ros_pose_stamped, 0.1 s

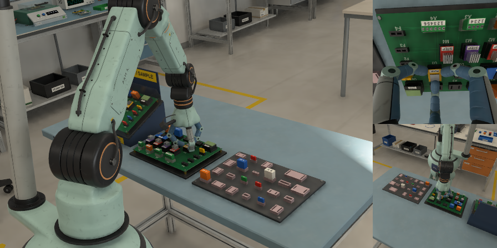R 454 185 26, 2 0 -100, 53 85 1, 25, tips 0 -24 133, 18 11 132, -15 9 131. Base. Camera -464 -789 740, 62 66 -43, 69 -71 -9
pose: {position: {x: 0.4543, y: 0.1848, z: 0.0265}, orientation: {x: 0.278, y: 0.960, z: 0.003, w: 0.009}}
gripper: {position: 0.0253}
thumb: {thumb_x: 0.0000, thumb_y: -0.0235, thumb_z: 0.1332}
index: {index_x: 0.0176, index_y: 0.0111, index_z: 0.1324}
middle: {middle_x: -0.0149, middle_y: 0.0093, middle_z: 0.1308}
base: {forward: 0.0000, left: 0.0000, turn_left: 0.000}

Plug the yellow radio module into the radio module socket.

pose: {position: {x: 0.4543, y: 0.1848, z: 0.0281}, orientation: {x: 0.278, y: 0.961, z: 0.004, w: 0.009}}
gripper: {position: 0.0279}
thumb: {thumb_x: 0.0000, thumb_y: -0.0258, thumb_z: 0.1335}
index: {index_x: 0.0195, index_y: 0.0123, index_z: 0.1327}
middle: {middle_x: -0.0169, middle_y: 0.0104, middle_z: 0.1310}
base: {forward: -0.0002, left: -0.0001, turn_left: 0.000}
